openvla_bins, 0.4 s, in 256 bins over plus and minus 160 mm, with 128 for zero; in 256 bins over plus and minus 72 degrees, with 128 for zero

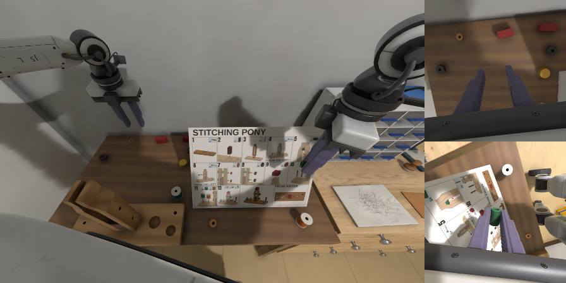R 245 60 366, 0 68 73, -49 64 -59, 18. L -295 -71 551, -4 57 82, 100 -4 7, 40. Base. Head 15 47. Camera 560, 0 -68 -73

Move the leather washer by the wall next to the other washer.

128 128 128 128 128 128 0 72 141 199 134 120 118 80 128 128 128 128 128
